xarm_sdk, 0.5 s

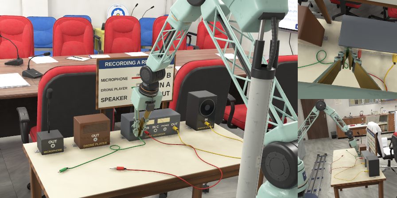R 872 112 63, 35 0 -94, 1 -100 0, 10. Base. Camera -739 888 780, 85 -44 -29, -44 -90 5
arm.set_servo_cartesian([872.1, 111.9, 62.8, 180.0, -20.2, 0.7])
arm.set_gripper_position(50)
base.move(0.0, 0.0, 0.0)

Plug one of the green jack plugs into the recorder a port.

arm.set_servo_cartesian([872.3, 112.1, 63.3, 180.0, -21.2, 0.8])
arm.set_gripper_position(0)
